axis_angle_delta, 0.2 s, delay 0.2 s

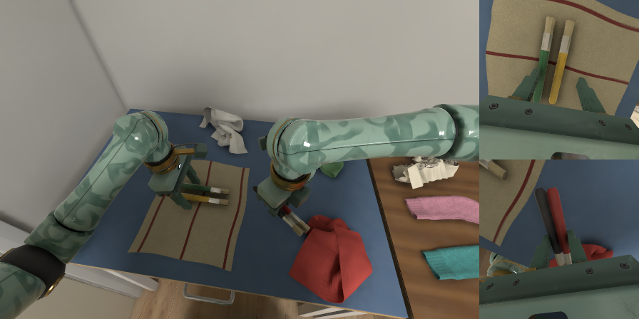R 387 -89 851, 0 -1 -100, 64 -77 1, 29. L 442 124 817, -5 -27 -96, -99 16 0, 64. Base. Head 0 52. Camera 166 0 1306, 62 0 -79, 0 -100 0

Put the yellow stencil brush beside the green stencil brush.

right position: 0.0 0.0 0.0; gripper: 2.6
left position: 0.6 -0.1 0.0; rotation: 0.95 -0.25 -0.17 0.1
base: 0.0 0.0 0.0
head: 0.0 0.1
